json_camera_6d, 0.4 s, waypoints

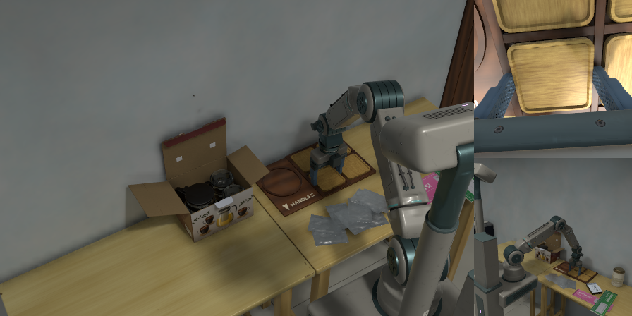R 289 55 1995, 3 71 70, 86 -37 34, 89. Base. Camera 2214, -3 -72 -70
{"arm": {"position": [0.289, 0.055, 1.995], "rotation": [-0.503, -0.594, 0.628, 0.864, -0.371, 0.340], "gripper": 0.089}, "base": [0.000, 0.000, 0.000]}

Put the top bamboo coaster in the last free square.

{"arm": {"position": [0.289, 0.057, 1.997], "rotation": [-0.502, -0.600, 0.623, 0.864, -0.372, 0.339], "gripper": 0.099}, "base": [0.000, 0.000, -0.001]}
